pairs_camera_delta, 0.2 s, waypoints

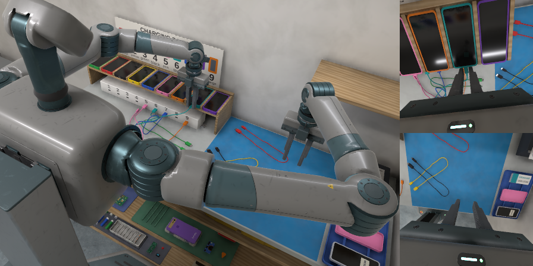R 308 84 1027, -6 73 68, 88 36 -31, 40. L -38 -127 1388, -7 73 68, 88 37 -30, 16. Base. Camera 1839, 6 -73 -68

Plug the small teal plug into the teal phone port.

R: position x=+1 y=+0 z=+1 | L: position x=+0 y=+0 z=+1 rotation rx=+0.7 ry=+0.3 rz=-0.2 grip=+7 | base forward=+1 left=+0 turn_left=+0.0
